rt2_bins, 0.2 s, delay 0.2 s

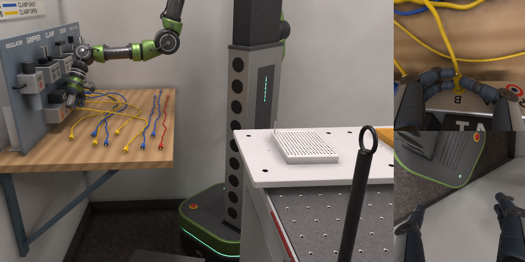R 4 -218 623, 37 16 -91, 78 48 40, 126, tips 0 -75 146, 12 74 147, -12 74 147. L 329 649 909, 23 5 -97, -59 80 -10, 4, tips 0 8 126, 12 -14 131, -12 -13 132. Base. Camera -997 1222 1346, 66 -65 -37, -70 -71 -1

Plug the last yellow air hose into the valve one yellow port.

0 128 128 128 128 128 128 0 128 128 128 128 128 128 128 128 128 129 129 128 128 128 128 255 128 128 128 128 128 128 128 128 128 128 128 128
